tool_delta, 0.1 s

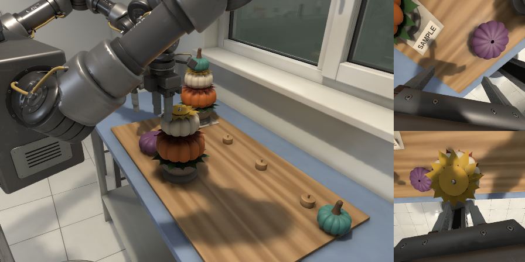R -87 346 744, -2 100 3, 64 4 -77, 39. L -178 439 1036, 0 100 0, -50 0 -86, 110. Base. Camera 583, 1 47 88, 100 -2 0

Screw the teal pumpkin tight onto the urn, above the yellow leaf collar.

R499500496500500500506 L500500500 B500500500
